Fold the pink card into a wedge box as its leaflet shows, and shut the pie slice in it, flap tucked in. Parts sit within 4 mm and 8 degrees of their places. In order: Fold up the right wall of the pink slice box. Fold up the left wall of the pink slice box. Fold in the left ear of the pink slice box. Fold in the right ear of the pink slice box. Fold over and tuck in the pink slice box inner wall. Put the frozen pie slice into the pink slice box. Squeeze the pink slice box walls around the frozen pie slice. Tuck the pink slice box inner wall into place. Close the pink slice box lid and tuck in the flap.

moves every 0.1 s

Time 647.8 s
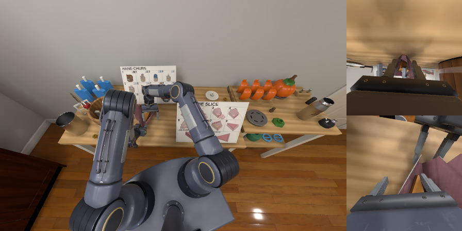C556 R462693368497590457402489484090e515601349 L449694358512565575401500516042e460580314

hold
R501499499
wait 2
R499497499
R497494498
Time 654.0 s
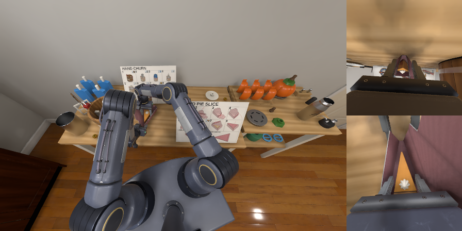C556 R453692380498599485401500514059e506597344 L449693358512564575401500516042e460579314

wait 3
R501496499
R501493500
R500491500
R500491500
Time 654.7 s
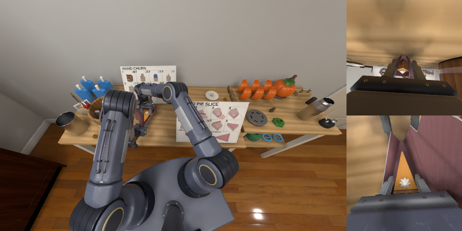C556 R453690381498599485401500514059e507596344 L449693358512564575401500516042e460579314

hold
R501497499
hold
hold
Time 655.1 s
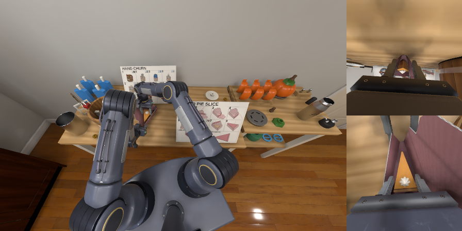C556 R453689381498599485401500514059e507595344 L449693358512564575401500516042e460579314

R500494500
R501487501
R502477503
R505471504500500500496
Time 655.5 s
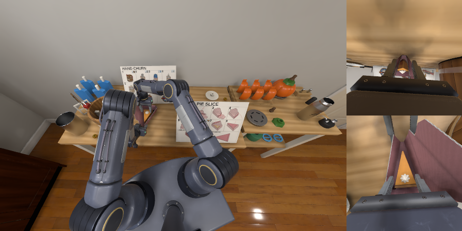C556 R453684382498599485401500514059e508592343 L449693358512564575401500516042e460579314

R515467507500504501500 L502499499500499500500
R526465510500508500500 L503499500500498500496
R531469512500510500500
R526478509499509500496
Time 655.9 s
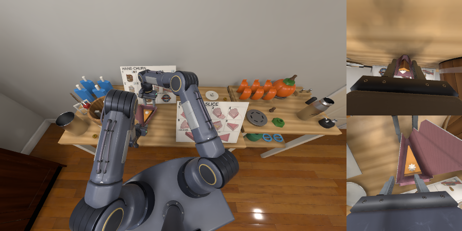C556 R462671386496599485403499523055e515582343 L450693358511565576401500515042e461579314

R516489505
R506495501500502500496
R501499499 L500499499500500500496
R500499499500500500496
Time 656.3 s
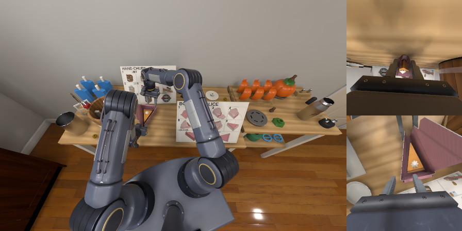C556 R466668387495599485404499528043e519580343 L450693358511565575401500515035e461579313

L500499499500500500496
R500500499500500500496
L500500499501500500496
R500499499500500500496
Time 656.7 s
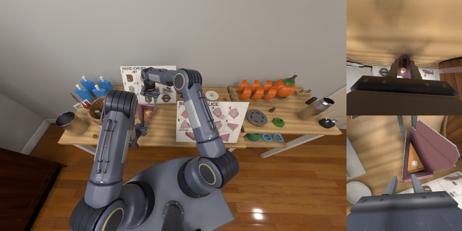C556 R466668387495599485404499528035e519580343 L450693358511564576401500515029e461579314

L500500499500500500496
R500499499500500500497
L500499499500500500496
hold
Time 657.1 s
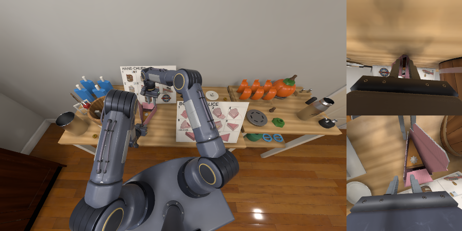C556 R466668387495599485404500528032e519580343 L450693358511564576401500515023e461579314

L500499499500500500496
hold
hold
hold
L501499496500501500500
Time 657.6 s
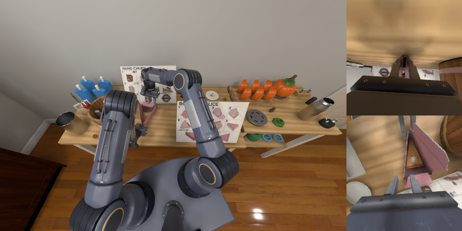C556 R466668387495599485404500528032e519580343 L450693358511564576401500515022e461579314

L501499491500503500500
L502499486500505500500
L503499483500506500500
L504499481500507500500
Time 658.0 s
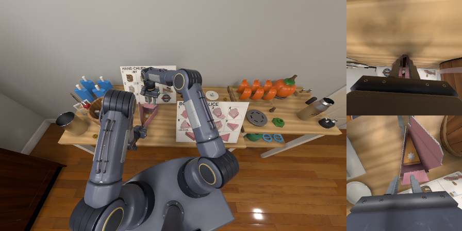C556 R466668387495599485404500528032e519580343 L450693353516565575402500521022e460579314

L504499481500508500500
L504500480500508500500e496505502
L504500480501508500500e497506503
L504500480501508500500e496506504
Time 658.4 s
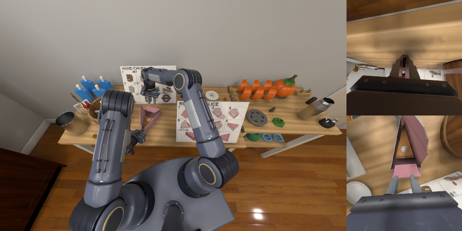C556 R466668387495599485404500528032e519580343 L452693345524564573405500532022e458581315

L503499481500508500500e495504503
L503499482500508500500
L503499483500507500500
L503500485500506500500
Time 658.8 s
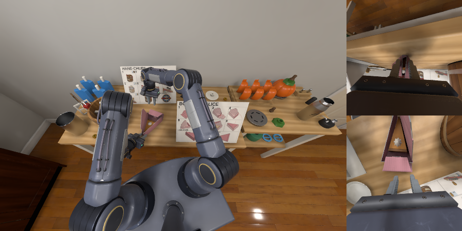C556 R466668387495599485404500528032e519580343 L453693338532564569409500542022e456583316

L503500490500504500500
L502499494500502500500
hold
L500499499
